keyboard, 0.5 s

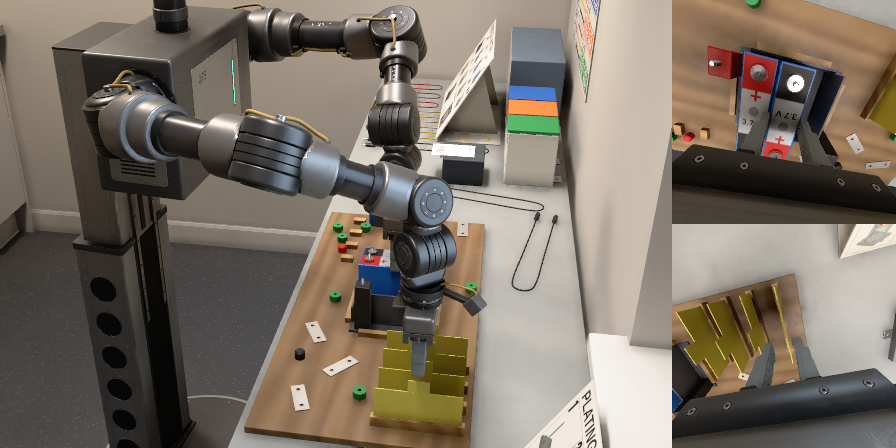R 128 852 1106, 0 100 0, -19 0 -98, 28. L 116 877 1470, 0 100 0, -18 0 -98, 40. Base. Camera 1009, 0 48 88, 100 1 0

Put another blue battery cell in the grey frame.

L> f2 s1 x40
